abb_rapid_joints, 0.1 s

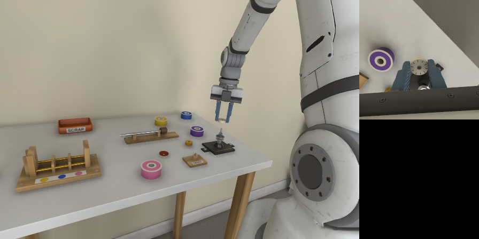R joints 56 29 105 0 46 -161, 354 -429 84, 0 -1 -100, -97 -26 0, 29. Torso joints 471. Base. Camera 150 290 324, 45 -83 -34, -86 -50 9
MoveAbsJ [55.5,28.5,105.0,-0.2,46.2,-160.6], vmax, fine, tool0;
g_MoveTo 29.3;
Set_torso [471.1];
Set_base [0.0,0.0,0.0];

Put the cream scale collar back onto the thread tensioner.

MoveAbsJ [54.1,23.2,111.7,-0.1,45.3,-160.2], vmax, fine, tool0;
g_MoveTo 23.5;
